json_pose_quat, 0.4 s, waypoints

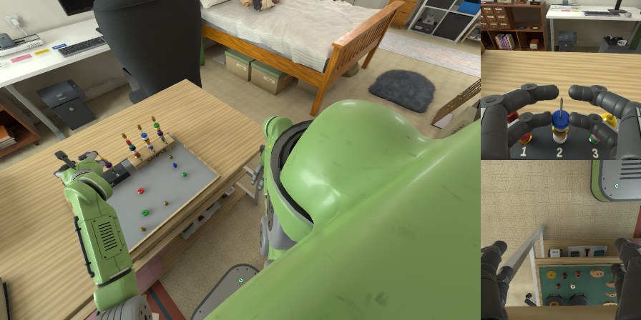R 286 -450 -5, 0 0 -100, 1 100 0, 126, tips 18 -74 147, 18 74 147, -18 74 147, -18 -74 147. L 727 31 139, 91 -1 -41, -1 -100 0, 10, tips 18 15 130, 18 -10 128, -18 -17 131, -18 17 131. Base. Camera 82 -56 669, 40 -44 -81, -74 -68 0
{"right": {"position": [0.286, -0.450, -0.005], "rotation": [0.001, -0.004, -1.000, -0.001], "gripper": 0.126, "thumb": [0.018, -0.074, 0.147], "index": [0.018, 0.074, 0.147], "middle": [-0.018, 0.074, 0.147], "ring": [-0.018, -0.074, 0.147]}, "left": {"position": [0.727, 0.031, 0.139], "rotation": [0.001, 0.839, -0.004, 0.544], "gripper": 0.010, "thumb": [0.018, 0.015, 0.130], "index": [0.018, -0.010, 0.128], "middle": [-0.018, -0.017, 0.131], "ring": [-0.018, 0.017, 0.131]}, "base": [0.000, 0.000, 0.000]}

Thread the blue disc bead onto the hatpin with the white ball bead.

{"right": {"position": [0.286, -0.449, -0.005]}, "left": {"position": [0.689, 0.029, 0.137], "rotation": [0.002, 0.839, -0.007, 0.544], "gripper": 0.035, "thumb": [0.018, 0.025, 0.131], "index": [0.018, -0.026, 0.131], "middle": [-0.018, -0.026, 0.130], "ring": [-0.018, 0.026, 0.130]}}
